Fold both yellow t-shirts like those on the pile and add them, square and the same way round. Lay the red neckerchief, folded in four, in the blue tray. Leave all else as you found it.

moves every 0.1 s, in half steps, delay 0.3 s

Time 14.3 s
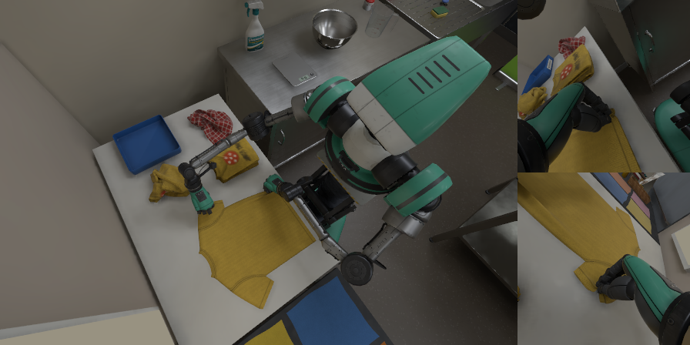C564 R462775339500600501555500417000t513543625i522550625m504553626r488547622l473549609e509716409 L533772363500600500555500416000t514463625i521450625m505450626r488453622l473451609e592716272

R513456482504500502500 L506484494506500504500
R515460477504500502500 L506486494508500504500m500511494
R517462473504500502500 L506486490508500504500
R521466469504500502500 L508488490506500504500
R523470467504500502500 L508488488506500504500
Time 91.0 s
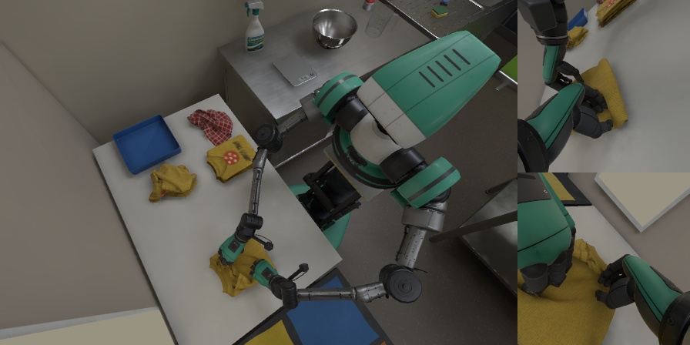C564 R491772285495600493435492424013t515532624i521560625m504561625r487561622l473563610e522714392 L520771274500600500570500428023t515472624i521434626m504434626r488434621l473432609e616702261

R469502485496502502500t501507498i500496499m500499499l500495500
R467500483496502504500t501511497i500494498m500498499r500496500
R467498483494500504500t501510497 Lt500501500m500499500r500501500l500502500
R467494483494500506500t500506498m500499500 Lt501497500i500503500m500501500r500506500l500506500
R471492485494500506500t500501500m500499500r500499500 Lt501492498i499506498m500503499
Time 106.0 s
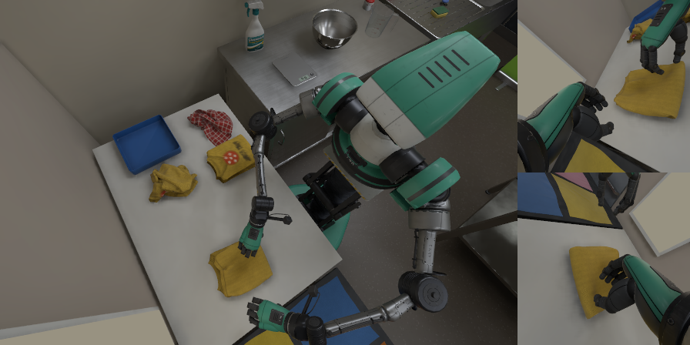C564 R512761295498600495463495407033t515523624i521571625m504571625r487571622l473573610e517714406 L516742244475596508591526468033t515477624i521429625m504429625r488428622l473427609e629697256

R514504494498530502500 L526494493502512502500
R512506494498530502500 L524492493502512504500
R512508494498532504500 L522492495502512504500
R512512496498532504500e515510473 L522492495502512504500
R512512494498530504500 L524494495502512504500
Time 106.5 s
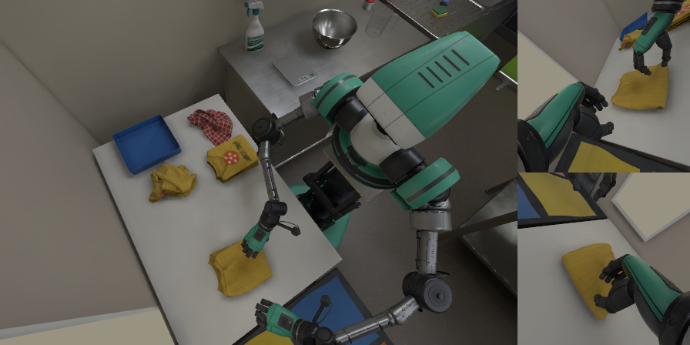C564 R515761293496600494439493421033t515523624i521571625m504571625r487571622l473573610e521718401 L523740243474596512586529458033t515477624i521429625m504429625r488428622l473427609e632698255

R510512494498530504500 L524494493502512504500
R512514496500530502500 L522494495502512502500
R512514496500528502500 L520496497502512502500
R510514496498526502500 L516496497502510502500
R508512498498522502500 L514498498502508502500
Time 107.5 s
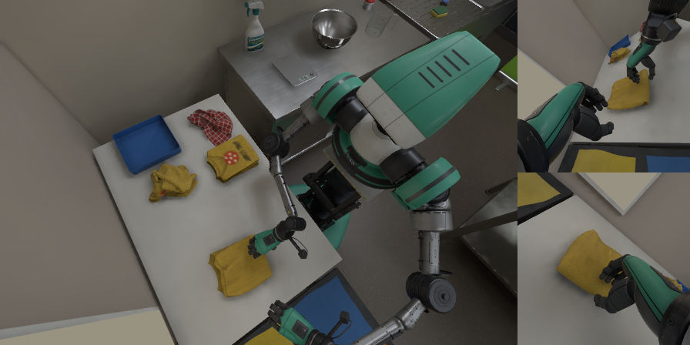C564 R519767291489599496411488457033t515523624i521571625m504571625r487571622l473573610e530724390 L532738241471594520576535445033t515477624i521429625m504429625r488428622l473427609e635698255

R500500498 L500500500
R500502498
R500506498
R500510498498500500500
R500512496
R500512496
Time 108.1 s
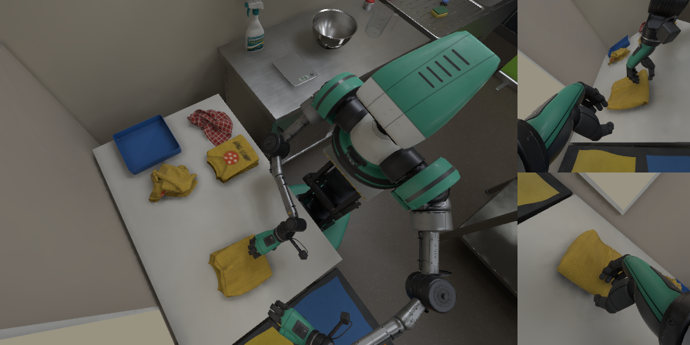C564 R520768291489599496411488457033t515523624i521571625m504571625r487571622l473573610e530724389 L532738241471594520576535445033t515477624i521429625m504429625r488428622l473427609e635698255

R500512496
R500510498
R502506498498502500500
hold
R500500500500500500500
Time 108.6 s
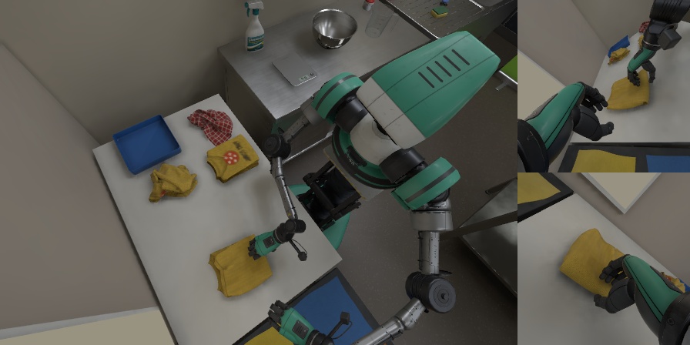C564 R519771290489599495411488457033t515523624i521571625m504571625r487571622l473573610e531725389 L532738241471594520576535445033t515477624i521429625m504429625r488428622l473427609e635698255

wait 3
R500502500
hold
R500504500
R500504500
R500504500
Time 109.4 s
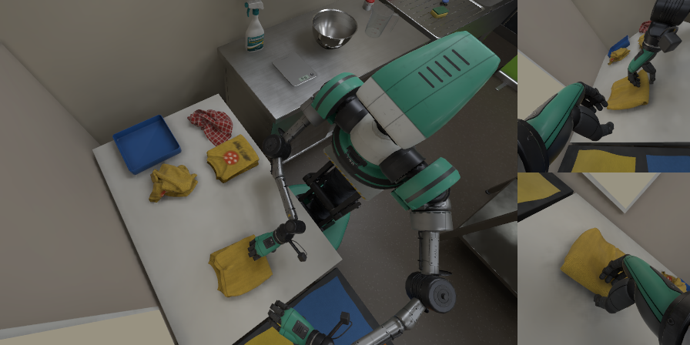C564 R520772289489599494410487457033t515523624i521571625m504571625r487571622l473573610e531725389 L532738241471594520576535445033t515477624i521429625m504429625r488428622l473427609e635698255

R500504500
R500504500
R500504500
hold
hold
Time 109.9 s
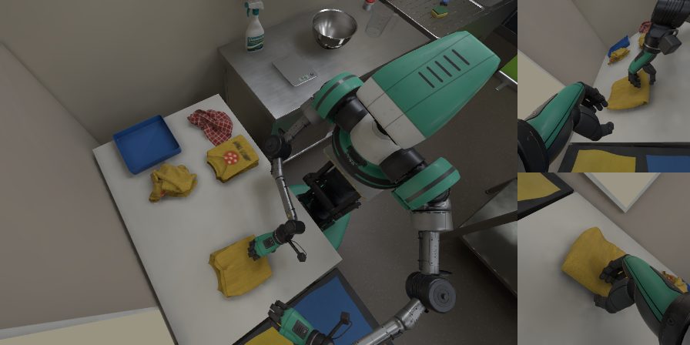C564 R519773289489599495410487457033t515523624i521571625m504571625r487571622l473573610e532725389 L532738241471594520576535445033t515477624i521429625m504429625r488428622l473427609e635698255

hold
R500502500
hold
R500502500i500501501
R500502500t501499501
R500504500
Rm500501501
hold
R500504500
Rt501498500
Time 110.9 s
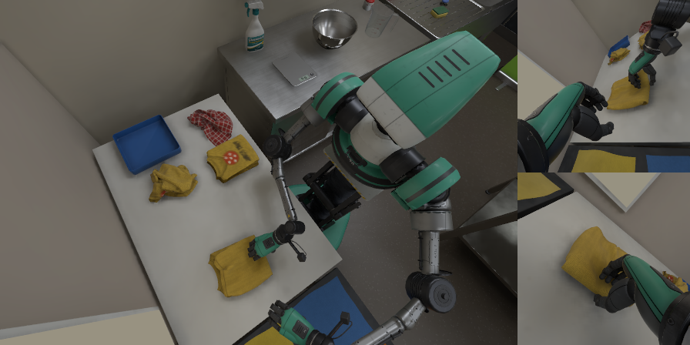C564 R519773289489599494410487457033t515524625i521571626m504571626r487571622l473573610e532725389 L532738241471594520576535445033t515477624i521429625m504429625r488428622l473427609e635698255

hold
R500502500i500500499
Rt501498500m501500500
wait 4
Rt500504500i500497500m499495500r500495500l500496500
R500504500
Rt500505500i500497501m500495500r500495500
Rt500504500i500497501m500495500r500494500l500495500
Rt500504500i500496500m500495500
Rt500504500i500493500m500494500r500494500l500494499
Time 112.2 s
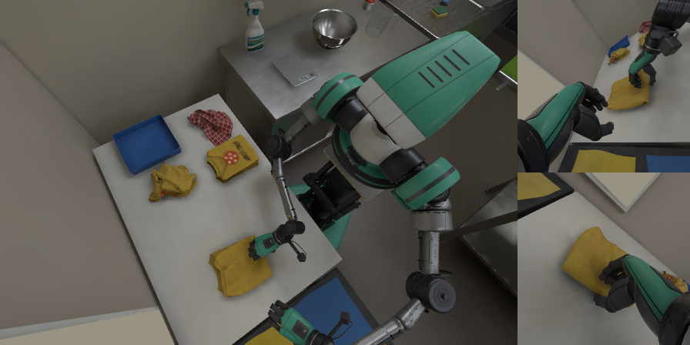C564 R519773289489599494410487457027t515525624i521568625m504567625r487567622l473570610e532725389 L532738241471594520576535445033t515477624i521429625m504429625r488428622l473427609e635698255

Rt500504500i500494500m500494500r500494500l500494499
Rt500504500i500494500m500494500r500494500l500495500
Rt500504500i500493499m500494499r500494500l500496500
Rt500504500i500493499m500494499r500494500l500496500
Rt500505500i500494500m500494500r500494499l500495500
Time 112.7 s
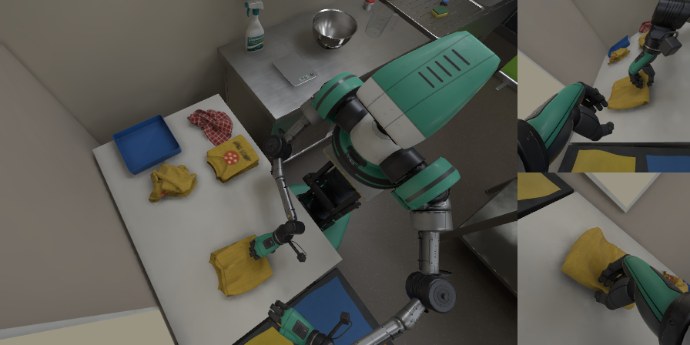C564 R519773289488599494411487457015t515531624i521562626m504560626r487560622l473562609e532725389 L532738241471594520576535445033t515477624i521429625m504429625r488428622l473427609e635698255

R500504502t500505500i500495500m500495500r500493499l500495500
Rt500506500i500494500m500495500r501494499l500495500
Rt500507499i500493498m500494499l500495500
Rt500505499i500495499m500498499l500495500
Rt501518494i499491496m501495497l500497500
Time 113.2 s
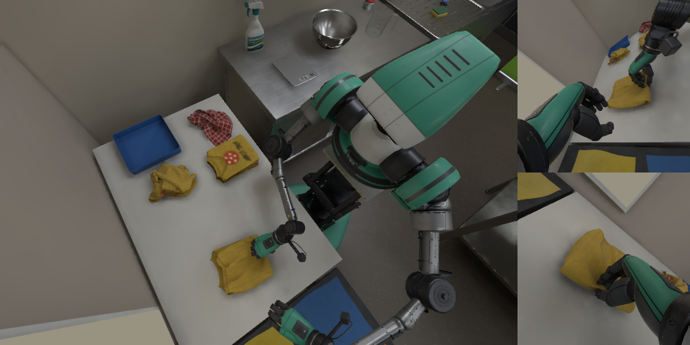C564 R519773289488599494411487457003t515535625i521554626m504552626r487550622l473554609e532725389 L532738241471594520576535445033t515477624i521429625m504429625r488428622l473427609e635698255

Rt503530488i498485494m501492496r500499500
Rt504537482i498480491m501489495
hold
hold
hold
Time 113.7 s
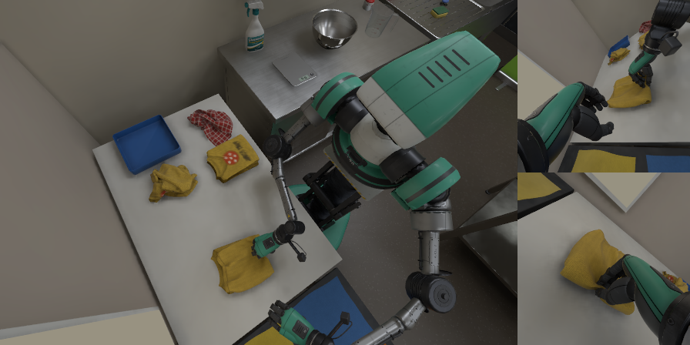C564 R519773289488599494411487457000t515537625i520552626m504551626r488548622l472549609e532725389 L532738241471594520576535445033t515477624i521429625m504429625r488428622l473427609e635698255

hold
Rt504536482
R500504500
Rm501489494
hold
R500504502
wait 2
Rt503537482
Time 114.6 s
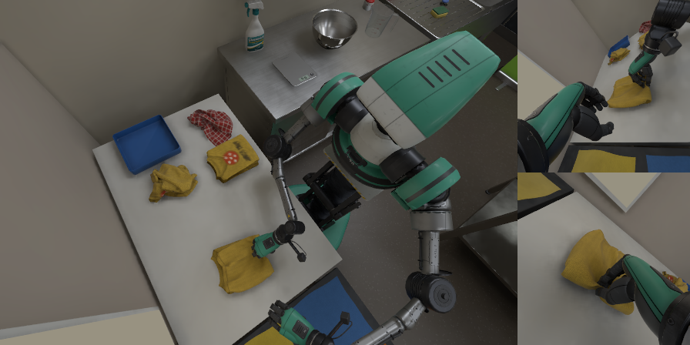C564 R519773289488599494410487457000t516537625i520552626m508550626r488548622l472549609e532725389 L532738241471594520576535445033t515477624i521429625m504429625r488428622l473427609e635698255

hold
R500502500
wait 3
R500492500
R500482500500500498500
R496468498502500496500
R494456498502500494500
R492450496502500494500
R492452496502500496500
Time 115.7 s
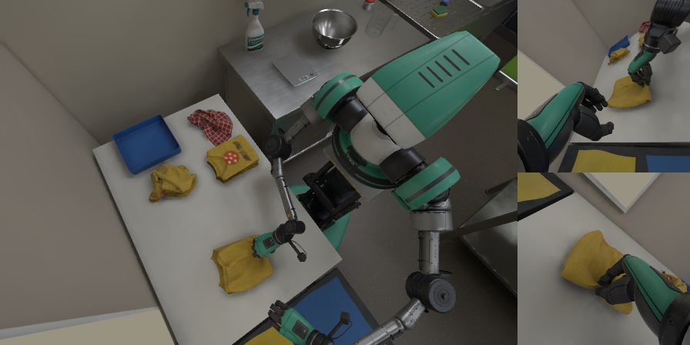C564 R519772289489599494410488457000t516537625i520552626m508550626r488547622l472549609e532725389 L532738241471594520576535445033t515477624i521429625m504429625r488428622l473427609e635698255

R492454496502500496500
R488452494502500496500
R486452494502500496500
R484454493502500496500e488474486
R482454493502500496500
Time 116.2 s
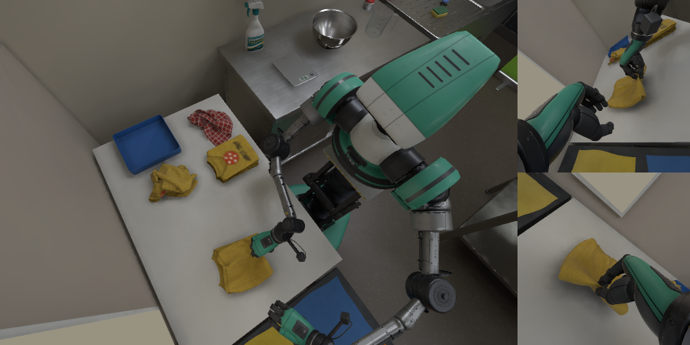C564 R517759288494600496410493457000t516537625i520552626m508550626r488547622l472549609e529720386 L532738241471594520576535445033t515477624i521429625m504429625r488428622l473427609e635698255

R482454493502500496500
R484454493502500496500
R484454495502500496500
R486454494
R484452495502500498500
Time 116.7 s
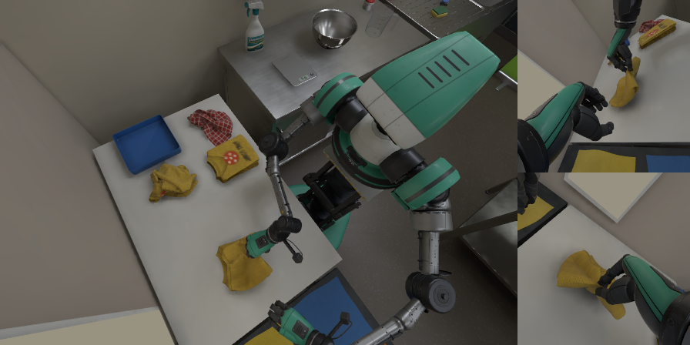C564 R513747286498600498410497457000t516537625i520552626m508550626r488547622l472549609e527714383 L532738241471594520576535445033t515477624i521429625m504429625r488428622l473427609e635699255

R482454495
R482454495500500498500
R486460494500500498500
R488464494
R490472496502500498500
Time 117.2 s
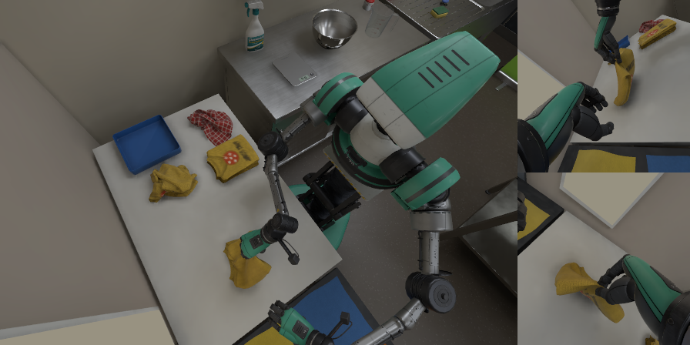C564 R508735285500600500410500457000t516537625i520552626m508550626r488547622l472549609e525708379 L532738241471594520576535445033t515477624i521429625m504429625r488428622l473427609e635699255

R492482498
R496490500
hold
hold
hold
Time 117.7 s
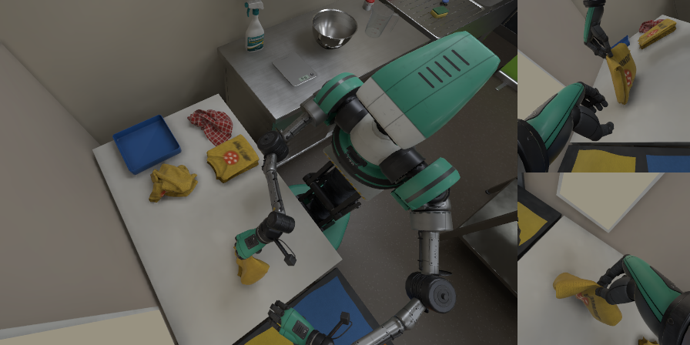C564 R506728284502600501410502457000t516537625i520552626m508550626r488547622l472549609e525704377 L532738241471594520576535445033t515477624i521429625m504429625r488428622l473427609e635699255

hold
hold
hold
hold
hold
